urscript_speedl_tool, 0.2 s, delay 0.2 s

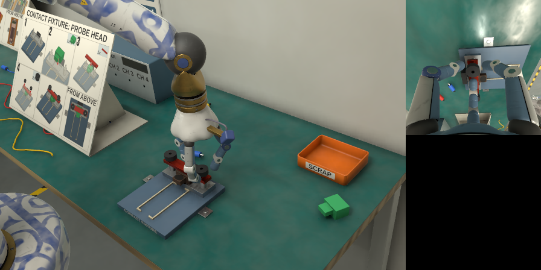R -67 578 725, 0 100 0, -97 0 -23, 39, tips 0 -27 146, 23 14 147, -24 14 146. Base. Camera 651, -6 57 82, 99 11 0

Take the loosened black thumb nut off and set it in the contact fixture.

speedl(in_tool([0.003, 0.000, 0.006, 0.00, 0.00, 0.00]), a=5)
rq_move(200)
set_thumb([0.000, 0.029, 0.000])
set_index([-0.024, -0.016, 0.000])
set_middle([0.020, -0.011, 0.001])
set_base([0.000, 0.000, 0.00])
